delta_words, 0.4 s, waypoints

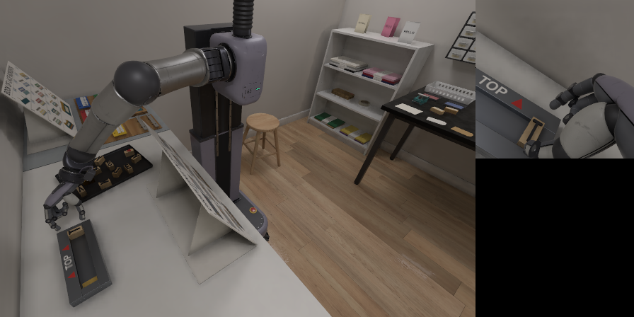R -444 549 374, 23 92 -32, -81 0 -59, 29, tips 13 10 104, 13 68 105, 5 36 61, -8 34 53. Base. Camera 1416, 3 63 78, 100 -4 0

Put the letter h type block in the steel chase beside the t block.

R left 25 up 4 away 40 cw 19 open 1t500500500i500500500m500500502r500500502 B500500500
